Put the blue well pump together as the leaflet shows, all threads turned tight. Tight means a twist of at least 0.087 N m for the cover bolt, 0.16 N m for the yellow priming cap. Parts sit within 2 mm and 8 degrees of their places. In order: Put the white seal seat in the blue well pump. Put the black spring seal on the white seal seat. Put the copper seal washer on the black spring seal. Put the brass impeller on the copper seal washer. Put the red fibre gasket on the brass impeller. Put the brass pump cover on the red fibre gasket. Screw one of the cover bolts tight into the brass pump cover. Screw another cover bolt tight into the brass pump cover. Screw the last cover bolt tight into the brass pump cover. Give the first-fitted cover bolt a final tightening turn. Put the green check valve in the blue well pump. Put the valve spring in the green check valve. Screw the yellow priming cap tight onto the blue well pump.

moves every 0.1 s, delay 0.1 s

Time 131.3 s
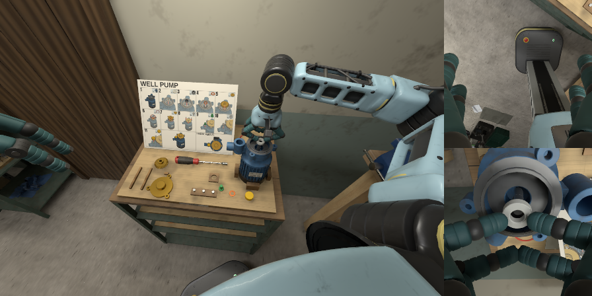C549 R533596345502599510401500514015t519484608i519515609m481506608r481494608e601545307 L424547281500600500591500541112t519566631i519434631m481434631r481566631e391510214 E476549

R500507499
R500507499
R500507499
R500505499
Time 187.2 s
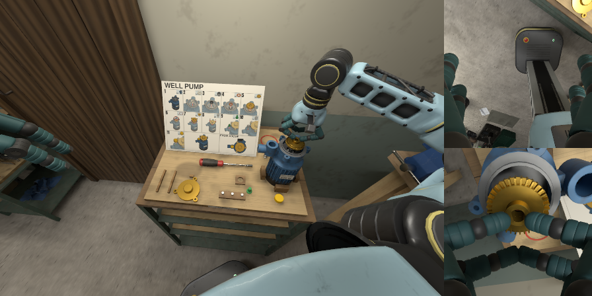C549 R561593342502600505405500532010t519486610i519513609m481505608r481495608e615552288 L424547281500600500591500541112t519566631i519434631m481434631r481566631e390510214 E476549

R498507498500502500500
R499507498
R499507498
R500508498
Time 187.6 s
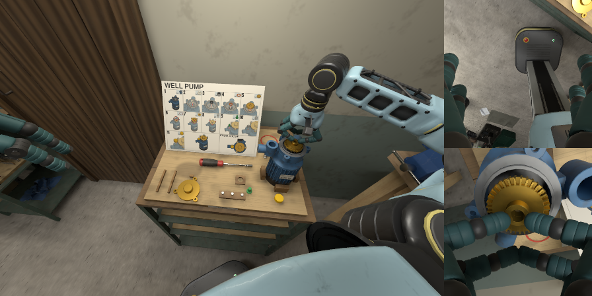C549 R561595342502600505406500534010t519486610i519513608m481505608r481495608e615552288 L424547281500600500591500541112t519566631i519434631m481434631r481566631e390510215 E476549

R500509499
R500510499t500509494i500488491
R500511499
R500512499i500490494
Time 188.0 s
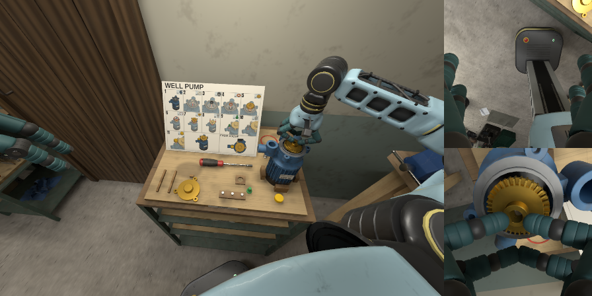C549 R561596343502600505406500534011t519486609i519512606m481505608r481495608e615552288 L424547281500600500591500541112t519566631i519434631m481434631r481566631e391510215 E476549

R500513499
R500514499
R500514500
R500514499
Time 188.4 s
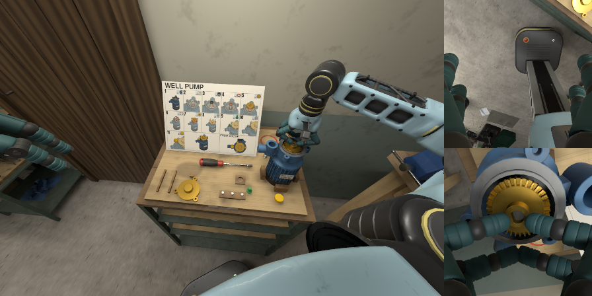C549 R561598343501600505406500534011t519486608i519513607m481505608r481495608e615552288 L424547281500600500591500541112t519566631i519434631m481434631r481566631e391510215 E476549

R500511499
hold
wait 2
R500503499t500504498i500493497m500495496r500505496
R500500499t500500501i500500501m500501500r500501500
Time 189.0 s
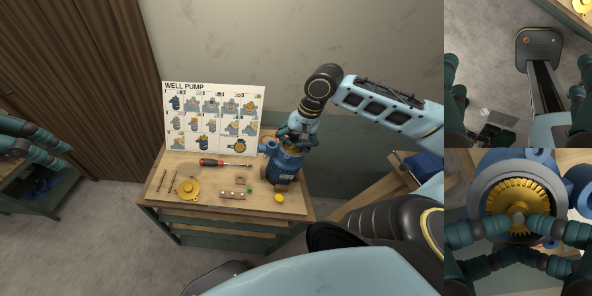C549 R560599343501600505406500534011t519487607i519514607m481506608r481495608e615552288 L424547281500600500591500541112t519566631i519434631m481434631r481566631e391510215 E476549

R500499499t500498500i500502500m500502500r500498500
Rt500496500i500505500m500504500r500496500
Rt500493501i500507501m500510500r500489500
R500497499t500495501i500504501m500510500r500489500
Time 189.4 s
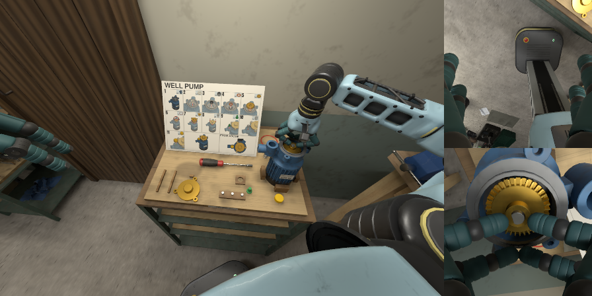C549 R560599342502600505406500534019t519483607i519518608m481510608r481490608e615552287 L424547281500600500591500541112t519566631i519434631m481434631r481566631e391510215 E476549

R500491499t500499501i500500501m500510501r500489501
R500484499t500501501i500499501m500505501r500494501
R500483501m500502501r500498501
R499485505
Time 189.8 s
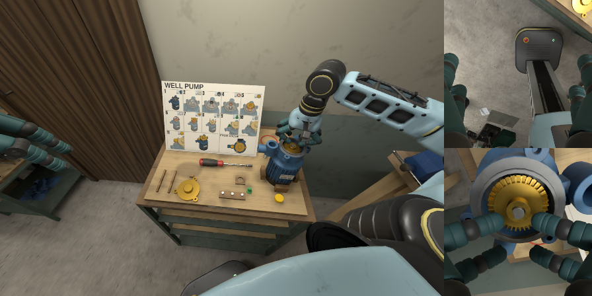C549 R560596342501600505406500534021t519481609i519518609m481519609r481481609e615552288 L424547281500600500591500541112t519566631i519434631m481434631r481566631e390510215 E476549

R499489516500501500500
R499492530500503500500
R502499545500506500500
R505506556499510500500
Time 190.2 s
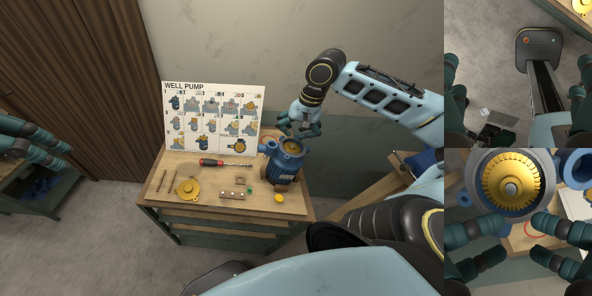C549 R560593350501600505407500536021t519482609i519518609m481519609r481481609e612551293 L424547281500600500591500541112t519566631i519434631m481434631r481566631e390510215 E476549

R509517559499514500500e477493533 Le500500502
R512527557499517500500
R513539551500519500500
R513549543500520500500
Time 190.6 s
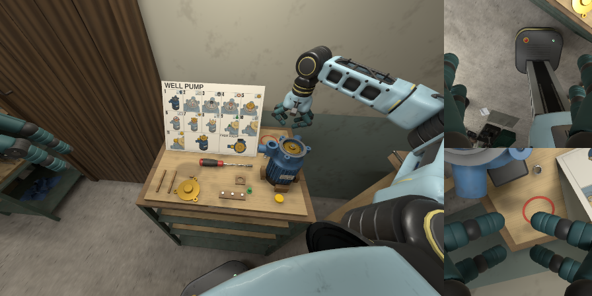C549 R563600368501600501414500551020t519482609i519518609m481519609r481481609e605549303 L424547281500600500591500541112t519566631i519434631m481434631r481566631e390510214 E476549

R509558534500520501500
R505563527500520501500
R501566520500518501500
R497566514500516501500
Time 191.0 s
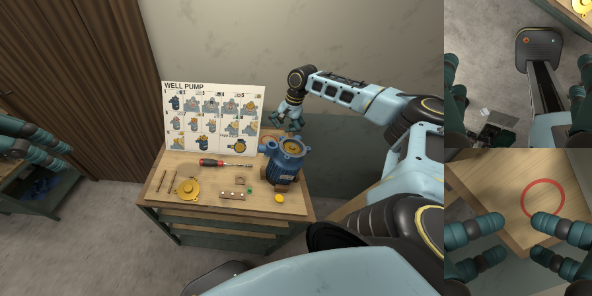C549 R565619378501600499426501568020t519482609i519518609m481519609r481481609e598552310 L424547281500600500591500541112t519566631i519434631m481434631r481566631e390510214 E476549

R496557508501513501500e482513515
R497546504501509500500e486512510
R498529501e491507506
hold
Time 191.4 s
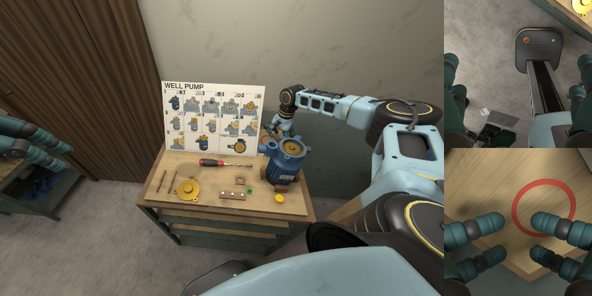C549 R564635380500600499435501576020t519482609i519518609m481519609r481481609e593556313 L424547281500600500591500541112t519566631i519434631m481434631r481566631e390510214 E476549

R500505499
hold
hold
hold
R501509499t500501500i500499500m500498499r500502499
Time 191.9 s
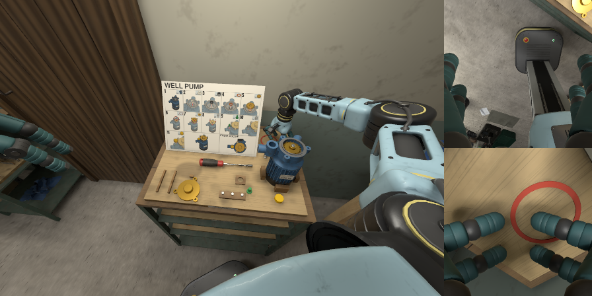C549 R564636381500600500435500576020t519482609i519518609m481519609r481481609e593557314 L424547281500600500591500541112t519566631i519434631m481434631r481566631e390510214 E476549

R502520499t500504498i500494497m500494497r500506497
R502527499t500501499i500498499m500498499r500502499
R501527499t500504498i500494497m500494497r500506497
R500519499t500500501i500499500m500499500r500501500
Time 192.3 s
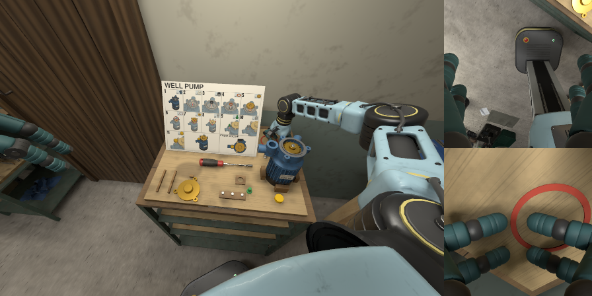C549 R565643381500600500435500576014t519484607i519515607m481515607r481485607e591559315 L424547281500600500591500541112t519566631i519434631m481434631r481566631e390510214 E476549

Rt500504499i500495498m500495498r500505498
Rt500500501i500499501m500499501r500501501
Rt500503498i500495498m500495498r500505498
Rt500499502i500503503m500503503r500497503
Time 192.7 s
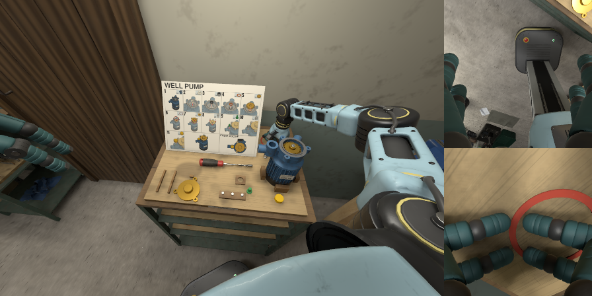C549 R565646381500600500435500576007t519487607i519510606m481511606r481489606e590560315 L424547281500600500591500541112t519566631i519434631m481434631r481566631e390510214 E476549

hold
R500500499
R500502499
R500504499r500499500
R500499499
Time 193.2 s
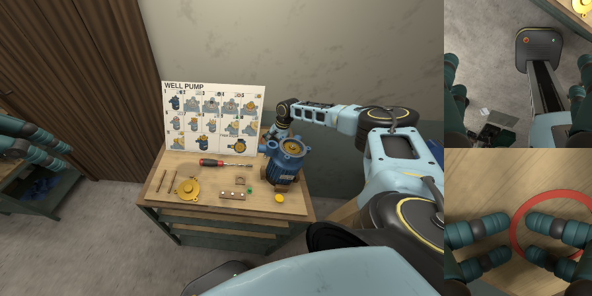C549 R565646381500600500435500576012t519486609i519514609m481514609r481486609e590560315 L424547281500600500591500541112t519566631i519434631m481434631r481566631e390510214 E476549

hold
hold
Rt500499500
hold
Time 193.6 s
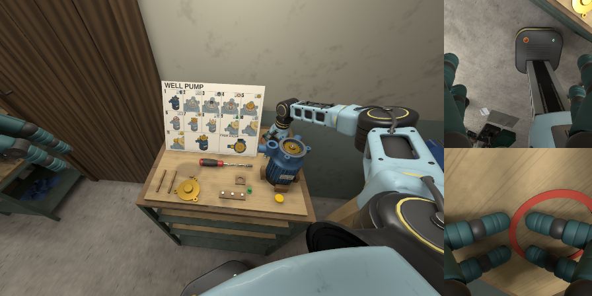C549 R565646381500600500435500576013t519485609i519514609m481514609r481485609e590560315 L424547281500600500591500541112t519566631i519434631m481434631r481566631e390510214 E476549

hold
Rt500505500i500495500m500495500r500505500
Rt500505500
Rt500505500i500495500m500495500r500505500
Rt500505500i500495500m500495500r500505500
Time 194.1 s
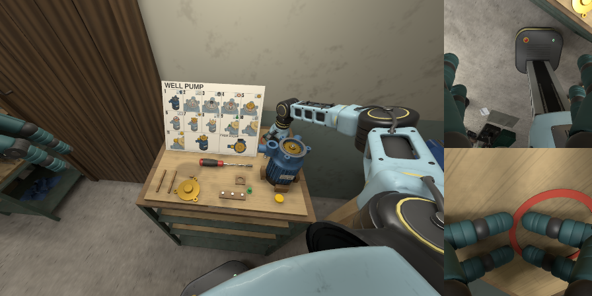C549 R565646381500600500435500576004t519490609i519510609m481510609r481490609e590560315 L424547281500600500591500541112t519566631i519434631m481434631r481566631e390510214 E476549

Rt500505500i500495500m500495500r500505500
R500500499t500500499i500499500m500499500r500501500
Rt500502497i500497496m500497496r500503497
Rt500503496i500494495m500494495r500505495
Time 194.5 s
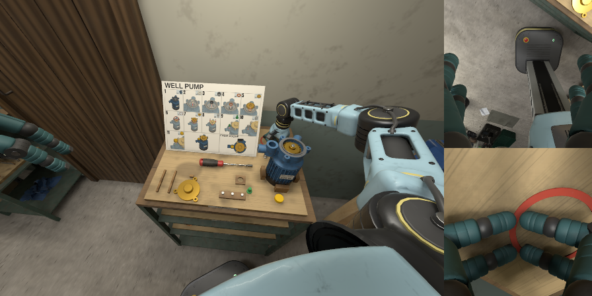C549 R565646381500600500435500576002t519491609i519509610m481509610r481491610e590560315 L424547281500600500591500541112t519566631i519434631m481434631r481566631e390510214 E476549

Ri500495496m500495496
Rt500503498
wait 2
R500487498
R501474498
R502455497500498501500
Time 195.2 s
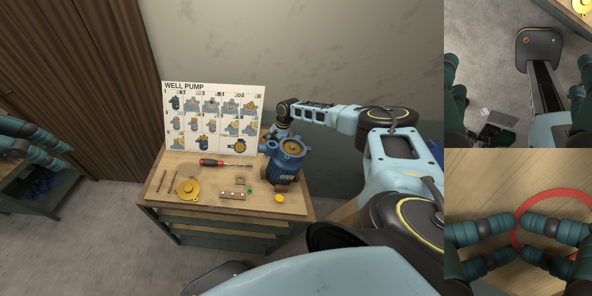C549 R565645381500600500435500576002t519491609i519509609m481509609r481491609e591559314 L424547281500600500591500541112t519566631i519434631m481434631r481566631e390510214 E476549

R504442495500496500500
R505434491500492500500
R506432487500490500500
R506431483500488500500
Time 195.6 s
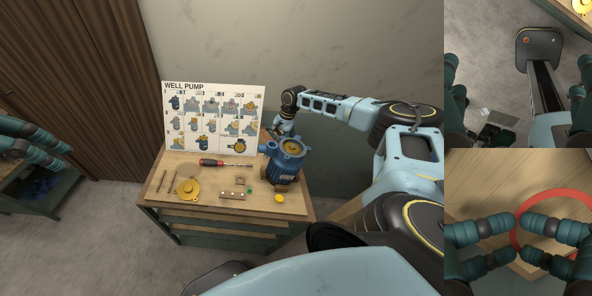C549 R566627379500600500431500573002t519491609i519509609m481509609r481491609e598554310 L424547281500600500591500541112t519566631i519434631m481434631r481566631e390510214 E476549

R506432478500487500500
R504435470499486500500
R503440463499485500500
R501448454499485500500
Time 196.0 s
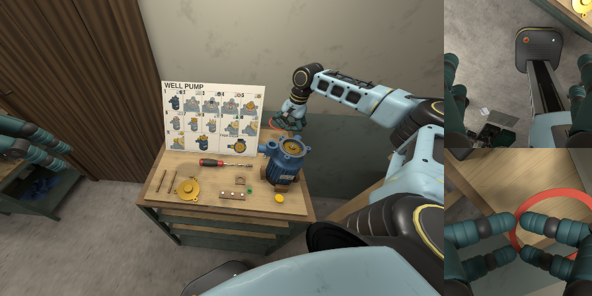C549 R568607373499600501422499563002t519491609i519509609m481509609r481491609e605551303 L424547281500600500591500541112t519566631i519434631m481434631r481566631e390510214 E476549

R500457447499485500500
R498469440499485499500
R498480434499486499500
R497492433499488500500
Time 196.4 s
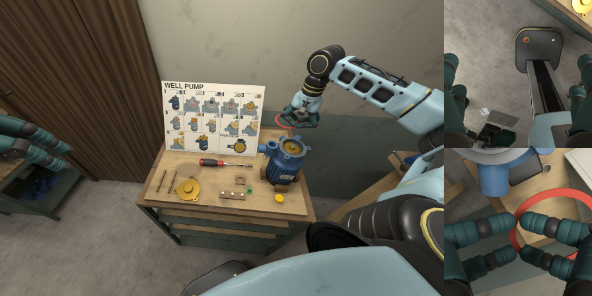C549 R568594357500600501413499549002t519491609i519509609m481509609r481491609e612551293 L424547281500600500591500541112t519566631i519434631m481434631r481566631e390510214 E476549

R497501435499489500500e519511460 Le500500501
R498508447
R498510460498494500500
R498509476
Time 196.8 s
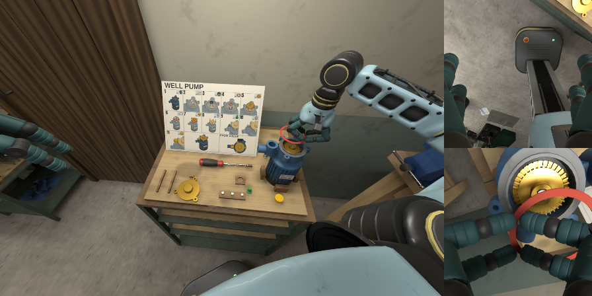C549 R567594339500600501408500540002t519491609i519509609m481509609r481491609e617554281 L424547281500600500591500541112t519566631i519434631m481434631r481566631e390510215 E476549

hold
hold
hold
hold
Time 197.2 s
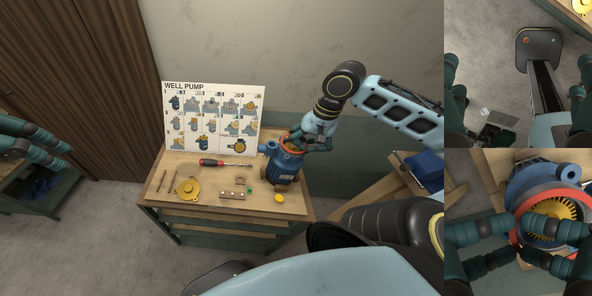C549 R567596334500600500407500538002t519491609i519509609m481509609r481491609e618554279 L424547281500600500591500541112t519566631i519434631m481434631r481566631e390510215 E476549

R500501498499500497500
R499504499498500494500
R499506499498500494500
R499506499
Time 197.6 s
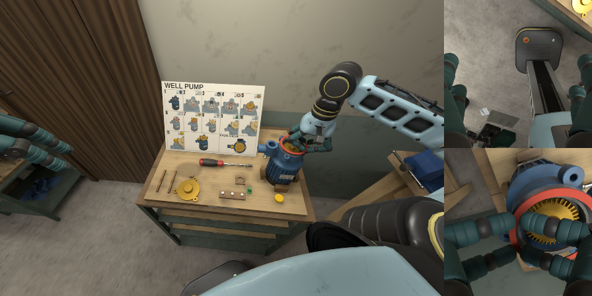C549 R567597334503600498407504537002t519491609i519509609m481509609r481491609e617554280 L424547281500600500591500541112t519566631i519434631m481434631r481566631e390510215 E476549

R500504499
R501502498500500499500
hold
hold
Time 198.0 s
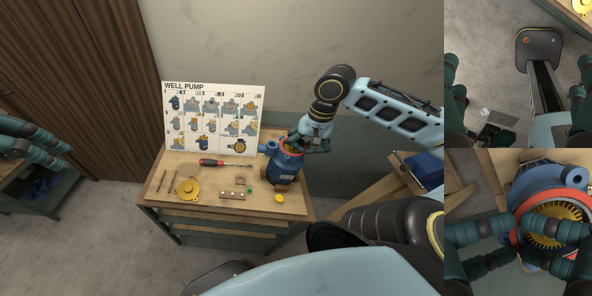C549 R567598334506600498408507537002t519491609i519509609m481509609r481491609e617554282 L424547281500600500591500541112t519566631i519434631m481434631r481566631e390510215 E476549

hold
Rt500502499i500496497m500496497r500504497
Rt500501500i500499499m500499499r500501499
Rt500499500i500501500m500501500r500499500
Rt500496500i500503500m500504500r500496500
Rt500495500i500505500m500505500r500495500
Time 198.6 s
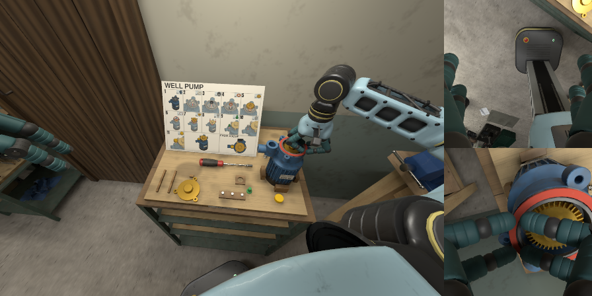C549 R567598334506600497408507538004t519489609i519510609m481510609r481490609e617554282 L424547281500600500591500541112t519566631i519434631m481434631r481566631e390510215 E476549

hold
hold
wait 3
R500498499
R500492499
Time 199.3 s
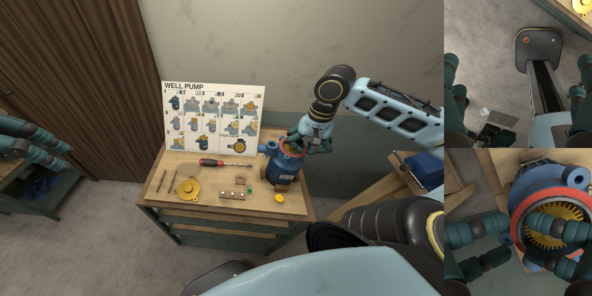C549 R567598334506600497408507538012t519486609i519514609m481514609r481486609e617554282 L424547281500600500591500541112t519566631i519434631m481434631r481566631e390510215 E476549

R500486499
R500487498
R500491498
hold
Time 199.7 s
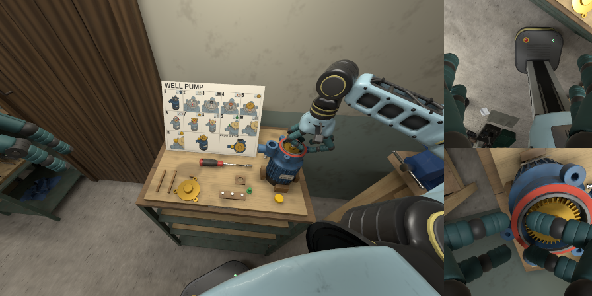C549 R567595334506600498408507538012t519486609i519514609m481514609r481486609e617553282 L424547281500600500591500541112t519566631i519434631m481434631r481566631e390510215 E476549

hold
R500499499
hold
R500499499t500494500i500506500m500506500r500494500
R500494499
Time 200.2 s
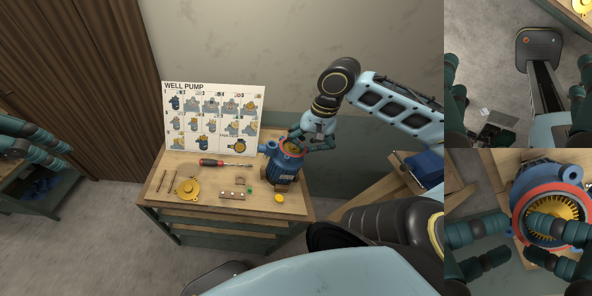C549 R567595334506600498408507538015t519484609i519515609m481515609r481485609e617553282 L424547281500600500591500541112t519566631i519434631m481434631r481566631e390510215 E476549

R499489498
R493487497
R484489495
R468492492500498500500
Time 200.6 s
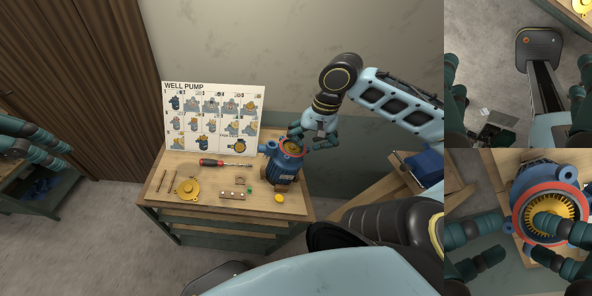C549 R566592334506600498408507538024t519480609i519520609m481520609r481480609e617553283 L424547281500600500591500541112t519566631i519434631m481434631r481566631e390510215 E476549

R452495488500494500500
R439498486500491501500
R431502485500488501500
R428507485500485502500
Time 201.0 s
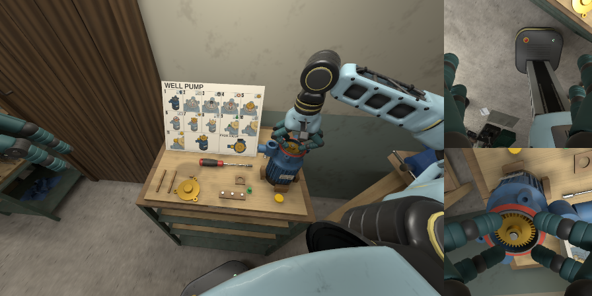C549 R549591330507600498405507530024t519480609i519520609m481520609r481480609e611550295 L424547281500600500591500541112t519566631i519434631m481434631r481566631e390510215 E476549

R427512485500483502500e460487549
R427517486500482503500e456488547
R428521488500482503500
R429525489500481503500
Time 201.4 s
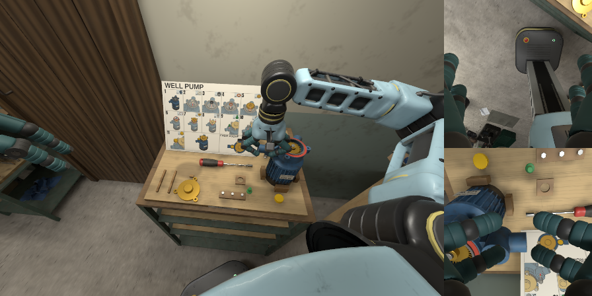C549 R526595327506600499401506512024t519480609i519520609m481520609r481480609e598546310 L424547281500600500591500541112t519566631i519434631m481434631r481566631e390510215 E476549

R430528490500480503500
R431532492500480503500
R432534493500480503500e439506529
R433536494500480503500
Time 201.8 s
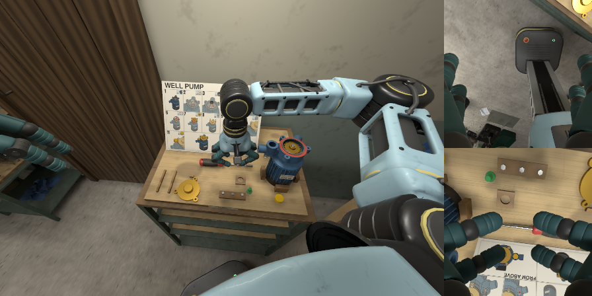C549 R505604324504600500400504492024t519480609i519520609m481520609r481480609e579547322 L424547281500600500591500541112t519566631i519434631m481434631r481566631e391510214 E476549

R434538494500480503500
R435540494500481503500
R437542494500482503500
R441545495501484503500
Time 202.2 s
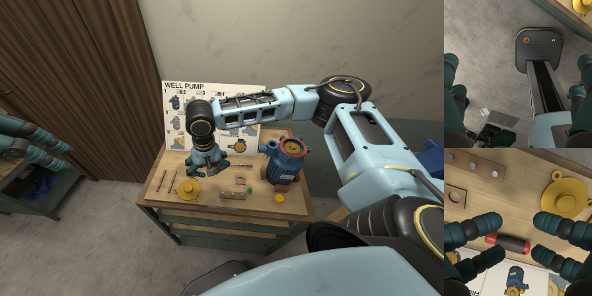C549 R485616323503600499404502471024t519480609i519520609m481520609r481480609e559551327 L424547281500600500591500541112t519566631i519434631m481434631r481566631e391510214 E476549

R446546495501486503500
R458544496501489503500e456522496
R472538497500492502500e471516496
R485526499e485510497
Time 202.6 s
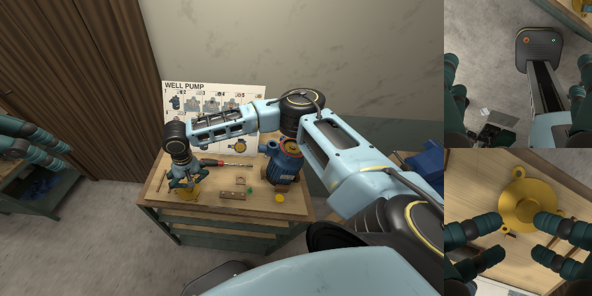C549 R470630321501600499409501459024t519480609i519520609m481520609r481480609e544558326 L424547281500600500591500541112t519566631i519434631m481434631r481566631e391510214 E476549

Re492507498
hold
R501501500501500501500
hold
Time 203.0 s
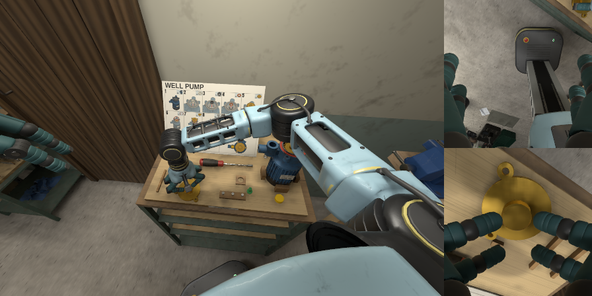C549 R468634321500600499410500457024t519480609i519520609m481520609r481480609e542560326 L424547281500600500591500541112t519566631i519434631m481434631r481566631e391510214 E476549

hold
R502510500
R502521500
R502528500
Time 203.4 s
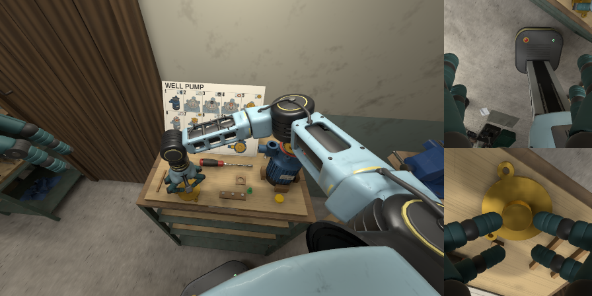C549 R469636322500600500409500458024t519480609i519520609m481520609r481480609e542561326 L424547281500600500591500541112t519566631i519434631m481434631r481566631e391510214 E476549

R502528500
R502520499
hold
hold
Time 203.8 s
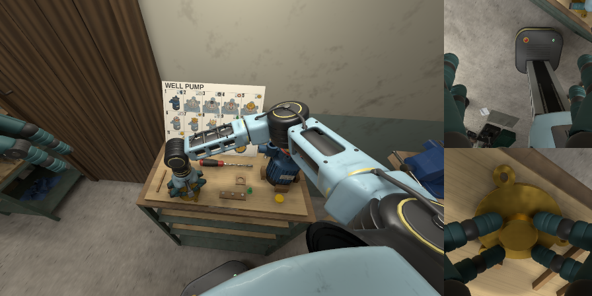C549 R469644322500600500409500458024t519480609i519520609m481520609r481480609e542565325 L424547281500600500591500541112t519566631i519434631m481434631r481566631e391510214 E476549

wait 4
R501499500
hold
hold
R501500500t500505500i500495500m500495500r500505500
hold
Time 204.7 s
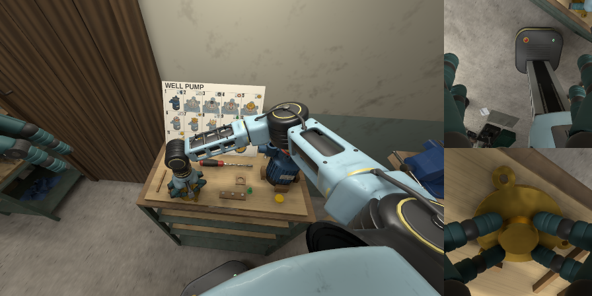C549 R469644322500600500409500458022t519481609i519519609m481519609r481481609e542565325 L424547281500600500591500541112t519566631i519434631m481434631r481566631e391510214 E476549

Rt500505500i500495500m500495500r500505500
Rt500500499i500500499m500495500r500505500
Rt500501499i500498499m500499499r500501499
Rt500505497i500492495m500494495r500506495
Rt500508495i500487492m500490492r500510492
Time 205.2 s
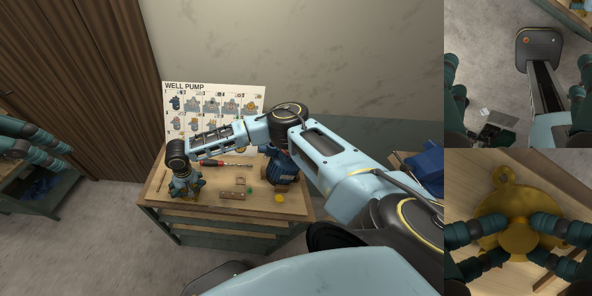C549 R469644322500600500409500458016t519484609i519517609m481515609r481485609e542565325 L424547281500600500591500541112t519566631i519434631m481434631r481566631e391510214 E476549

Ri500488492m500489493r500510493
Rm500491494
Ri500490493r500508495
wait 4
R501498499
hold
hold
R502485500
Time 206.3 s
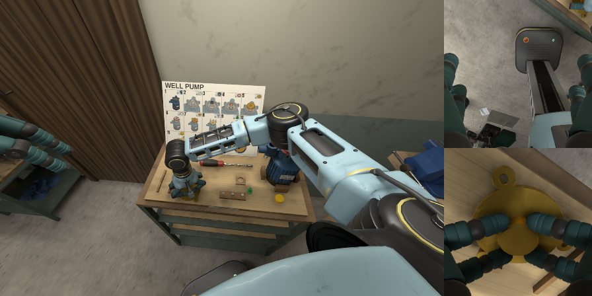C549 R469644322500600500409500458013t519485608i519515608m481513608r481487608e542565325 L424547281500600500591500541112t519566631i519434631m481434631r481566631e391510214 E476549

R505471500
R514456501500504500500
R524448503500509500500t500507496i500489493m500491494e528474506
R536443505500515500500t500508494i500488491m500490492r500510493e539471505
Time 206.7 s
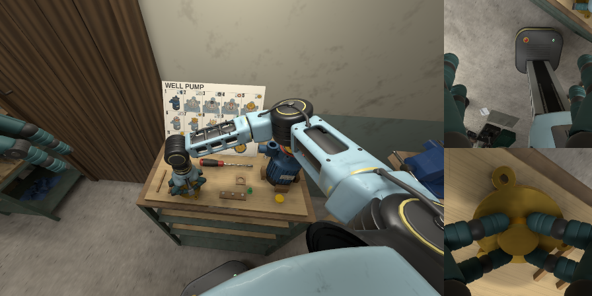C549 R471636322500600500409500459013t519485608i519515608m481513608r481487608e547560326 L424547281500600500591500541112t519566631i519434631m481434631r481566631e391510214 E476549

R545443506500519500500t500509494i500487490m500488492r500511492e548470503
R550445506500522500500t500509493i500486489m500488491r500512491
R552449506499524500500t500510493i500485489m500487490r500513491
R553452507499525499500
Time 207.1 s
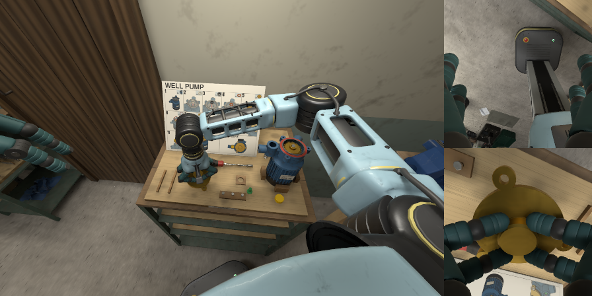C549 R484618324499600501402499478013t519486608i519514608m481513608r481487608e562551326 L424547281500600500591500541112t519566631i519434631m481434631r481566631e391510214 E476549

R552456507499526499500
R552459507499526499500
R551461507500526499500
R552464507500526499500
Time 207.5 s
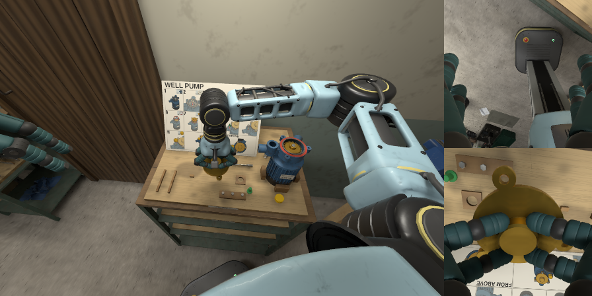C549 R500604327499600500400499505013t519486608i519514608m481513608r481487608e579547322 L424547281500600500591500541112t519566631i519434631m481434631r481566631e391510214 E476549

R553466507500526499500e547490475
R555469507499526499500
R557472508499525499500
R560476509499525500500
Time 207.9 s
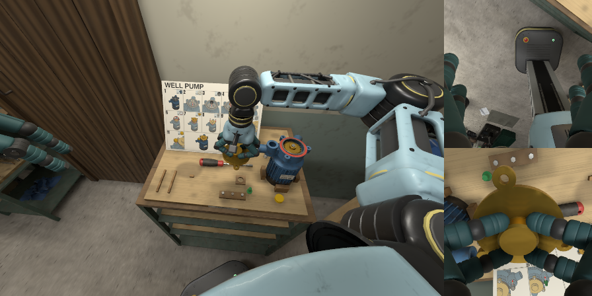C549 R516595329499600500405499532013t519486608i519514608m481513608r481487608e593545313 L424547281500600500591500541112t519566631i519434631m481434631r481566631e391510214 E476549

R563481510500526500500
R567487511500526499500
R570493512500525499500
R570500513500523499500
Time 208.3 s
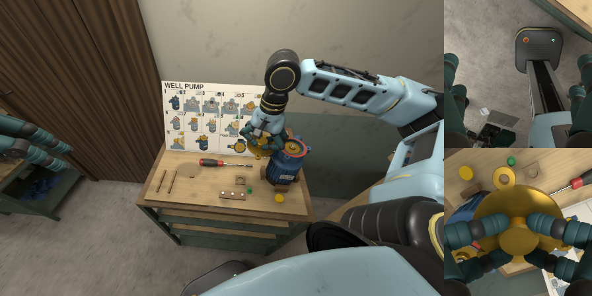C549 R533590332499600500416499554012t519486608i519514608m481513608r481487608e604547304 L424547281500600500591500541112t519566631i519434631m481434631r481566631e390510214 E476549

R567507512500521499500
R555511510500516499500
R541513506500511499500
R524510503
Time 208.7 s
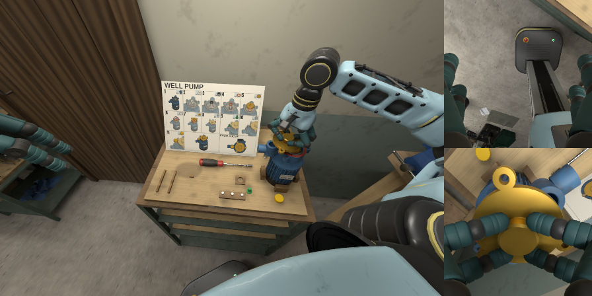C549 R555591337499600500431499572012t519486608i519514608m481513608r481487608e614551289 L424547281500600500591500541112t519566631i519434631m481434631r481566631e390510215 E476549

R512505501500503499500
hold
hold
hold
